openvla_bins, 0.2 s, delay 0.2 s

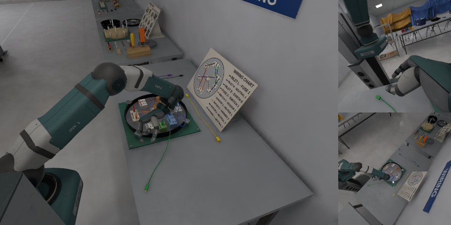R -89 111 827, -1 95 -30, -99 2 11, 14, tips 15 27 125, 15 67 126, 6 44 74. Base. Camera 766, 0 -76 -65

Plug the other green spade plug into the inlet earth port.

132 167 124 122 135 143 36 128 128 128 128 128 128 128 128 128 128 128 128
